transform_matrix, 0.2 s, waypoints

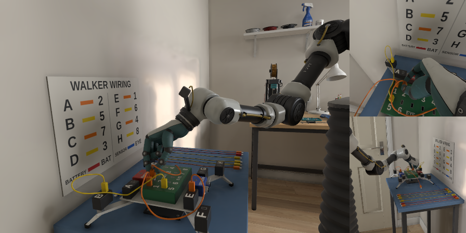R 695 -350 113, 48 29 -83, 50 -87 -2, 2, tips 15 35 124, 16 59 125, 7 45 64, -10 43 57, -21 41 52. Base. Camera 951 83 324, -60 -78 -16, -79 61 -4
matrix: 0.724 0.496 0.479 0.695 0.403 -0.868 0.289 -0.350 0.559 -0.017 -0.829 0.113; gripper: 0.002; thumb: 0.015 0.035 0.124; index: 0.016 0.059 0.125; middle: 0.007 0.045 0.064; ring: -0.010 0.043 0.057; little: -0.021 0.041 0.052
base: 0.000 0.000 0.000

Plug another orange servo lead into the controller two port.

matrix: 0.730 0.488 0.479 0.692 0.394 -0.873 0.288 -0.352 0.559 -0.021 -0.829 0.109; gripper: 0.000; thumb: 0.016 0.041 0.122; index: 0.016 0.052 0.123; ring: -0.011 0.043 0.057; little: -0.021 0.042 0.051
base: -0.001 0.000 0.000
